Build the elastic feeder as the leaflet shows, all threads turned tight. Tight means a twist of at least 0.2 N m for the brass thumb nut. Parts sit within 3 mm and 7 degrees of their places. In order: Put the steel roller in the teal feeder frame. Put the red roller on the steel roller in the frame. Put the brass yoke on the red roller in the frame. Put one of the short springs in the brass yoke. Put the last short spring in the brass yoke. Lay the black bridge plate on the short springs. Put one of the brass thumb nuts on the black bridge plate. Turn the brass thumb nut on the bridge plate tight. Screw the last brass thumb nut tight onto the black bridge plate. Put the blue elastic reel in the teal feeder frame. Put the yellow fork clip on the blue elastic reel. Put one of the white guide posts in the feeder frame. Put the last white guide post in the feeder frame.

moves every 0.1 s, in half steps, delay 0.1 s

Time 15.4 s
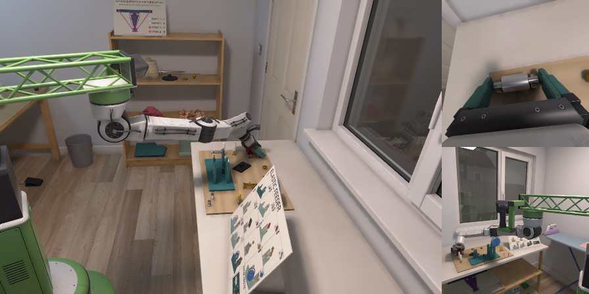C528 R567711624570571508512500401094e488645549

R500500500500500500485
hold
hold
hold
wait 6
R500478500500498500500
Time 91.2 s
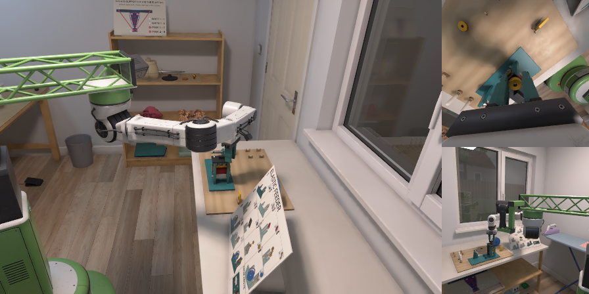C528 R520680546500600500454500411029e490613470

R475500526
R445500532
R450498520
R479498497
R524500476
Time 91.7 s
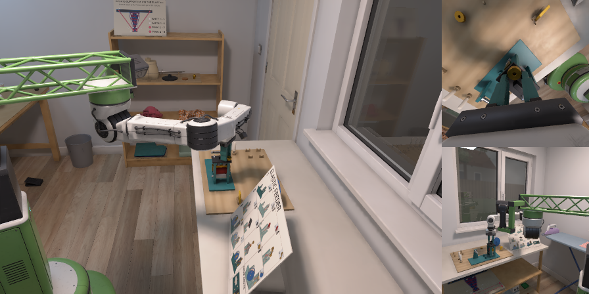C528 R513680550501600500454500411029e491612472

R555500468
R550500480
R519500503
R475500526
R444500530
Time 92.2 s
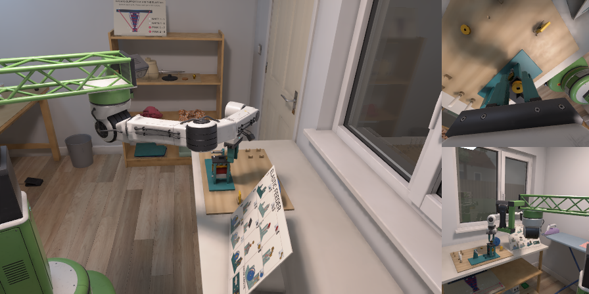C528 R520680547500600500454500411030e490613471

R450498520
R479498497
R524498476
R555500468
R551500478
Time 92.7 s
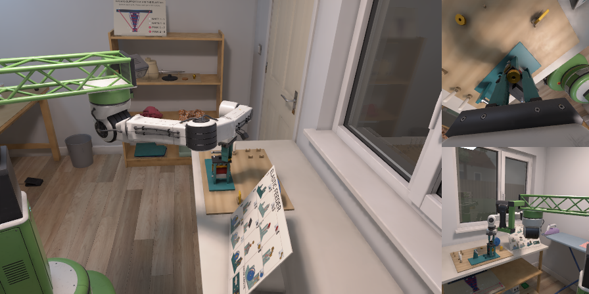C528 R516680548501600500454501411029e490612471

R520500502
R475500526
R444500533
R450498520
R479498497
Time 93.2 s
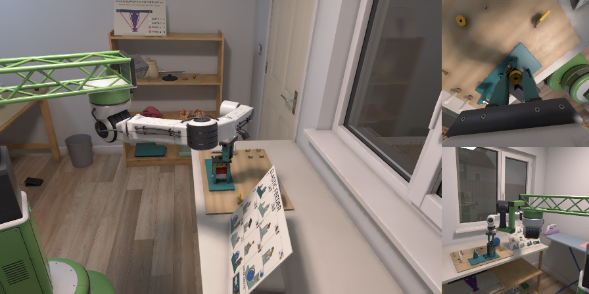C528 R514681550501600500454500411029e491612472

R524498476
R555500468
R550500480
R520498502
R475498526
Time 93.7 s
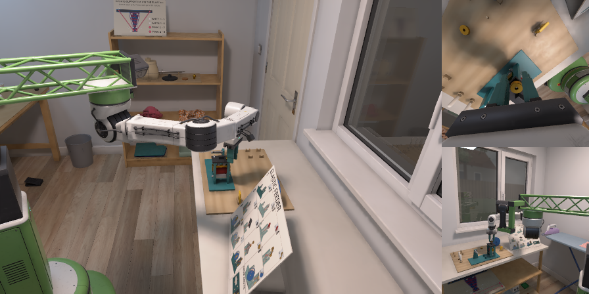C528 R521680547500600500454500411029e490613470

R445500532
R450500520
R477498499
R510498485
R527498484
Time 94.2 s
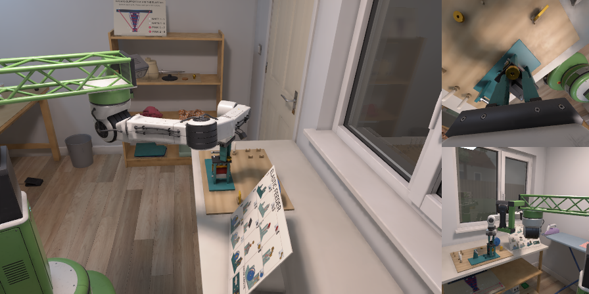C528 R513680550501600500454500411030e490612471

R523500489
R510500495
hold
hold
R515498489
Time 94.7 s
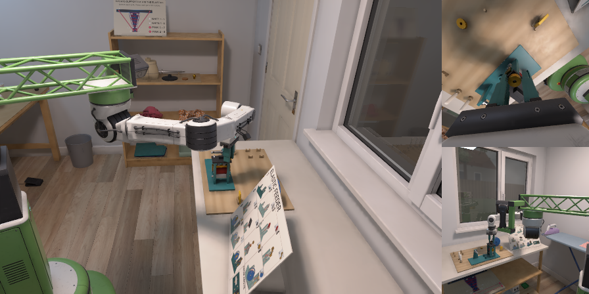C528 R517680548500600500454500411029e490612471

R529498483
R526500491
R509500508
R472500526e508508515
R442500532e505502510
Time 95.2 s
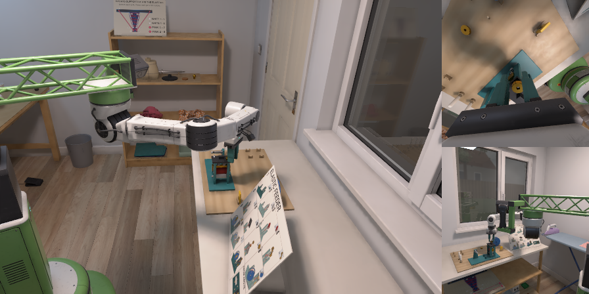C528 R521680547500600500454500411030e490612471

R449500522
R480498498
R525498474
R555500468
R548500481
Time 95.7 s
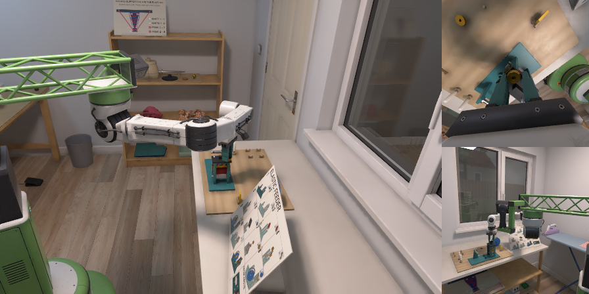C528 R517680548500600500454501411030e490612470

R519500503
R475500526
R444500530
R448500523
R477498499
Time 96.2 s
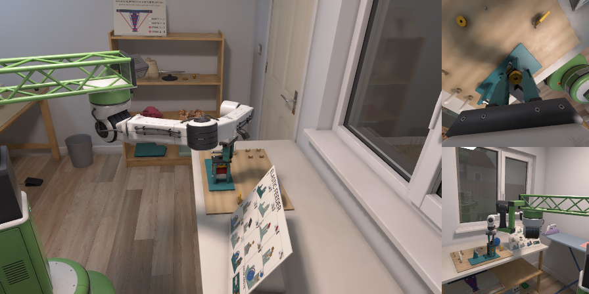C528 R514680550501600500454500411029e491612472

R525498474
R555498468
R550500480
R520500502
R475500526
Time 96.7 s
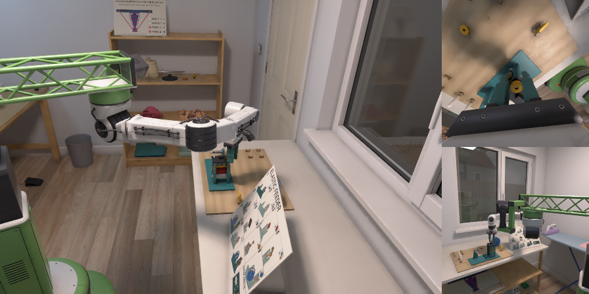C528 R521680547500600500454500411029e490613470

R445500532
R448500523
R475498502
R508498485
R527498484
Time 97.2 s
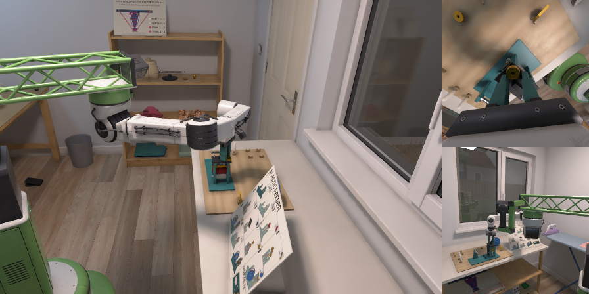C528 R513680550501600500454500411029e490612471

R526500488
R511500496499494501500
R503500503500464500500
R500500503500430500500
R499498501500414500500
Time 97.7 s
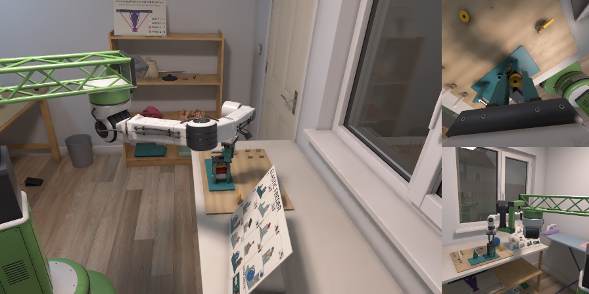C528 R517680549500600500471500404029e490613471

R500498500500416500500
R500500500500446500500
hold
hold
R499498499500500500485
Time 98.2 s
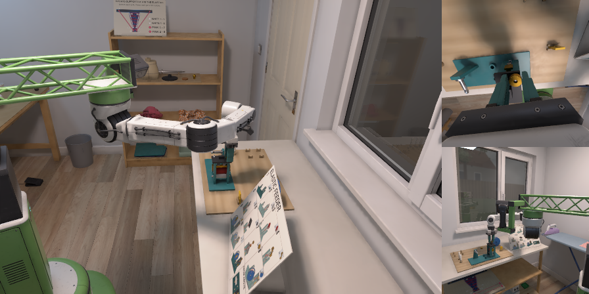C528 R517680549500600500519500402029e490614471

hold
hold
R500500500
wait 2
R500500500500508500500
R500500500500540500500e500504497
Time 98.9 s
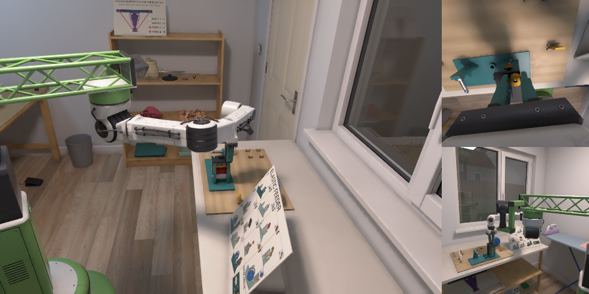C528 R517680549500600500519500402025e490614471

R500500500500574500500
R500500500500592500500
R500500500500596500500
R500500500500596500500
R500500500500590500500
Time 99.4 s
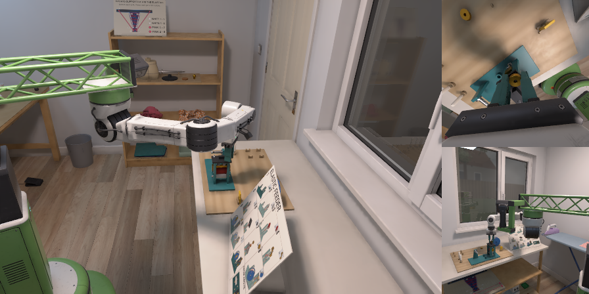C528 R517680548500600500451500413026e490612471

R500498500500558500500
hold
hold
hold
R500498500500530500500
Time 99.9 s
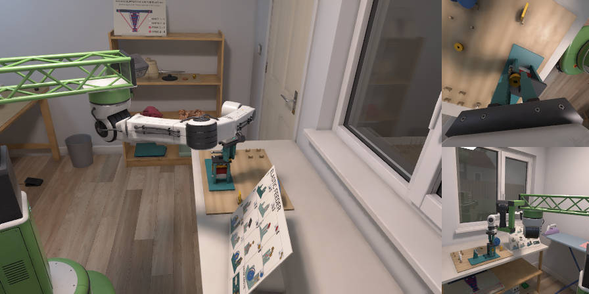C528 R517680548500600500425500434024e490612471

R500498500500556500500
R500498500500544500500
hold
hold
hold
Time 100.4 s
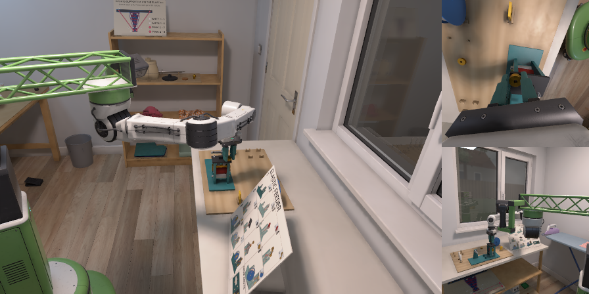C528 R517680548500600500410500456025e490611471

R500500500500502500510
R500500500500502500507
hold
hold
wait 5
R499498501
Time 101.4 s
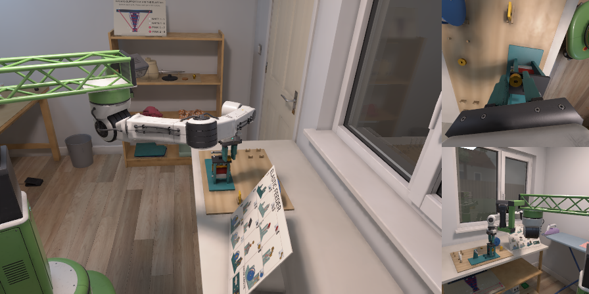C528 R517680548500600500410500457032e490611471

R499486501500498500500
R500464500500496500500
R506454500500488500510
R514460505500476500500
R526478510500468500500
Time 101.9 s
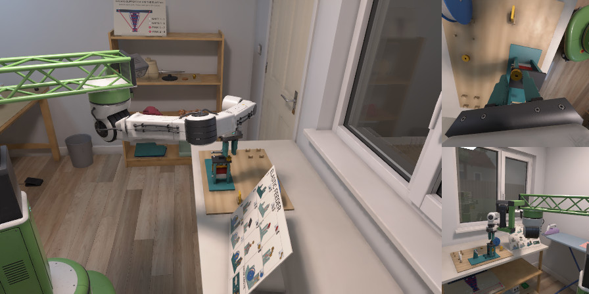C528 R518673549500600500413500451032e490607471

R538496512500464500500
R542508513500462500500
R545512513500460497500
R545514513500460497500
R545514513500462500500
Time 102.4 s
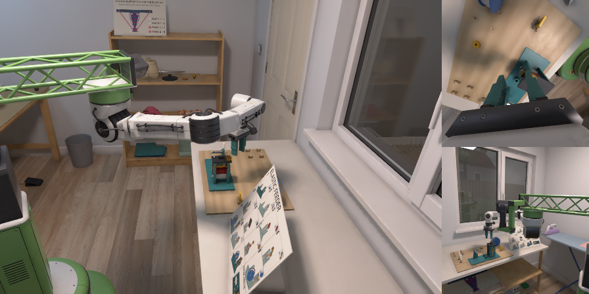C528 R528674552500600500435500424042e492609477

R546514514500462500500
R546514514500462500500
R545516513500462500500
R545516513501460499500
R545514513501460499500
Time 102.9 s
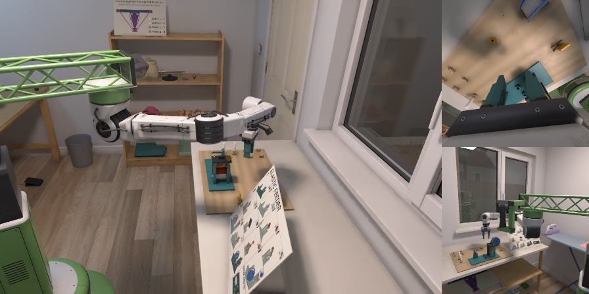C528 R541678555499600500466500406042e496614486

R546514514499462499500
R546514514499462499500
R546514514501462499500
R545514513501462499500
R542518513500460500500
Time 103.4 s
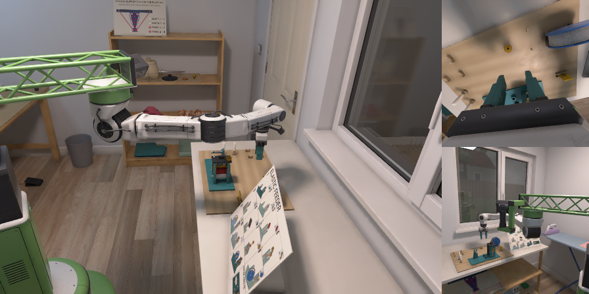C528 R553682559500600500501500400042e498618496

R540522512500460500500
R536528511500462497500
R529538510500462497500
R522550506500462500500
R513558503500462500500
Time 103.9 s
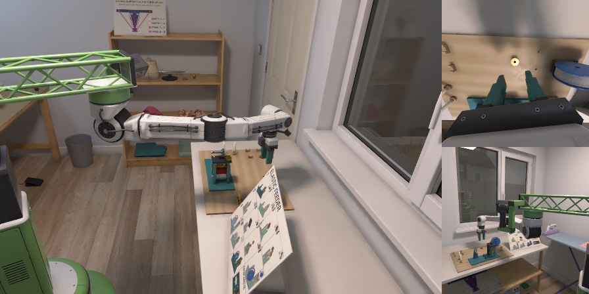C528 R563690562500600500536500407042e499624508

R506564502500464500500
R501558501501474499500
R500548500501486499500
R500534497500494500500
R500518500
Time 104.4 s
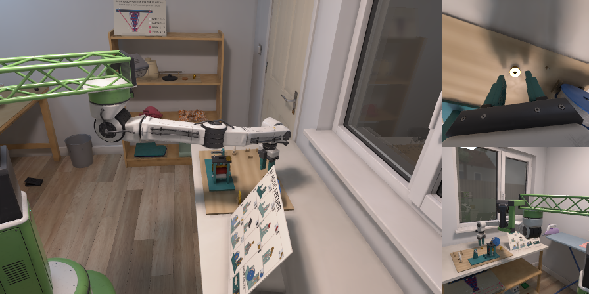C528 R564705562500600500557500418042e499632512

R500508500
hold
hold
R500500500
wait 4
R499516501500498497500
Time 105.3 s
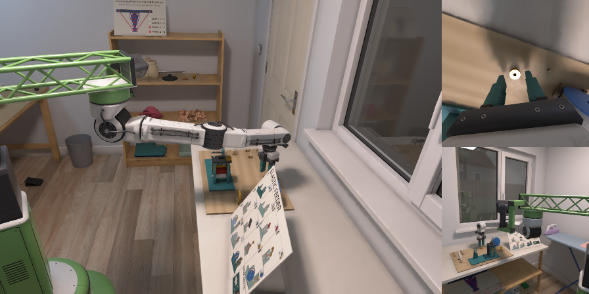C528 R564707562500600500558500418042e499634514

R499530501
R499534501
R499526501
hold
R500502500
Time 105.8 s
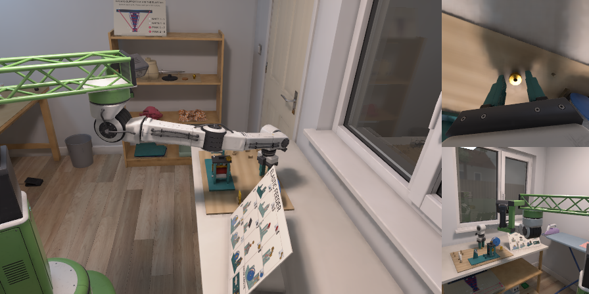C528 R564713562501600500558499419042e498638514

hold
R500500500500500500475
hold
hold
hold
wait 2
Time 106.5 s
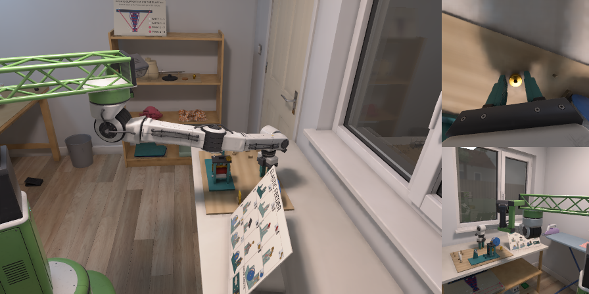C528 R564714562501600500558499419032e498638515

hold
hold
hold
R500498500500500500490
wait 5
R499480499
R499458499500502500500
R500436500500504500500
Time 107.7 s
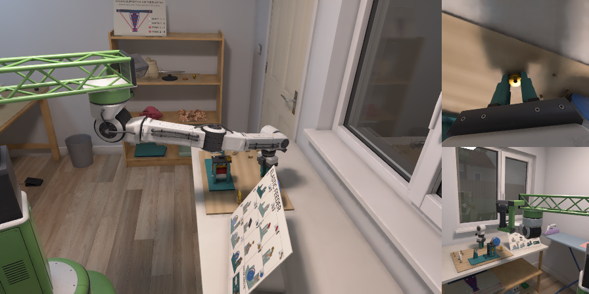C528 R564713562501600500558499419025e498637514

R494426500501506501500
R476416497501510501500
R453416493499514501500
R431428490499514501500
R416440490500516500500
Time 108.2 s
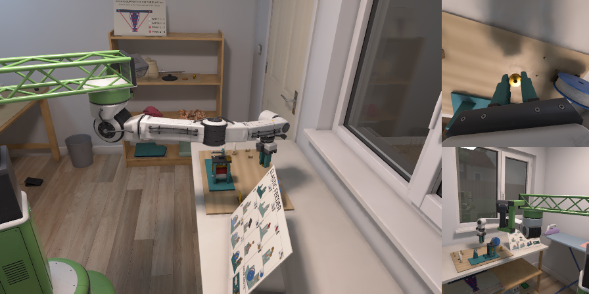C528 R559693562501600500552499415025e499625505

R407450490501516501500e488470426
R403456489500516503500
R403460489500516503500
R401460488499516501500
R401458488499516501500
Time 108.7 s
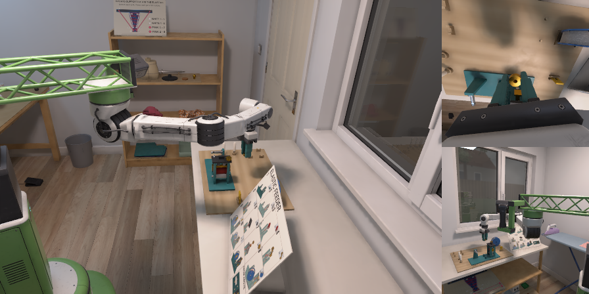C528 R535680559501600500539500408025e496616486

R403458489500516503500
R403462489500516503500
R403468489501516501500
R417486491500516500500
R437508493499514501500
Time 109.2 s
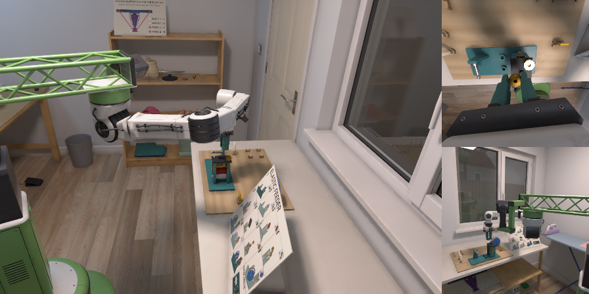C528 R509670556501600500525500403025e491607475

R464526498500508503500
R487532499
R499524501
R500512500
R500504500
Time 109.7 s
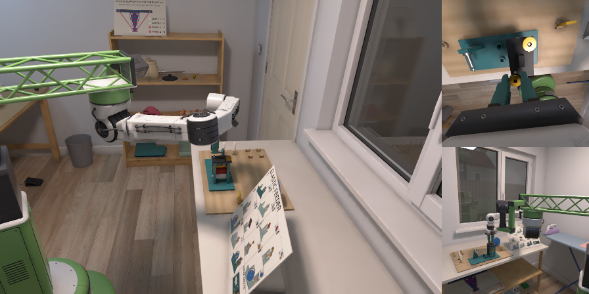C528 R500675555500600500519500402025e491609474

R500502500
hold
hold
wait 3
R500506500
R500512500
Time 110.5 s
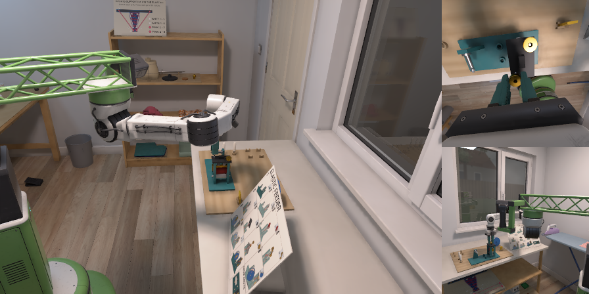C528 R501676555500600500519500402025e491609474

R500514500
R500512500
R500510500
R500508500
R500504500
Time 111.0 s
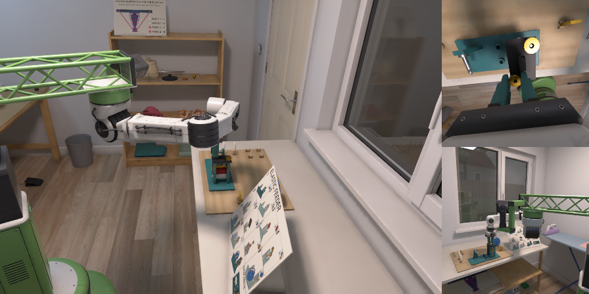C528 R501679555500600500519500402025e491611474

R500502500
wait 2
R500502500500538500500
R500502500500574500500
R500502500500588500500e500500500
R500502500500584500510
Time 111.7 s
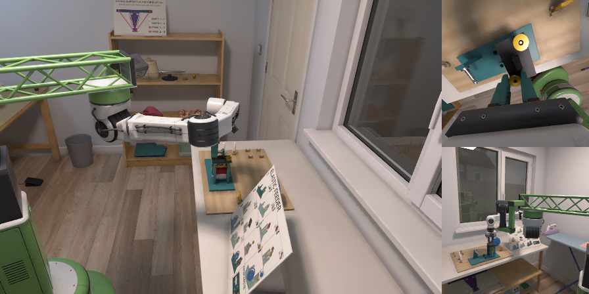C528 R501679555500600500485500401025e491610474

R500502500500554500504
R500502500500522500500
hold
hold
hold
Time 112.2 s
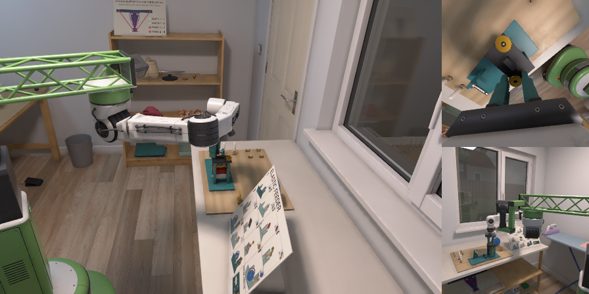C528 R501680555500600500454500411029e491610474

hold
R498502496
R499504492
R512504487
R526502483
R526500491499500499500
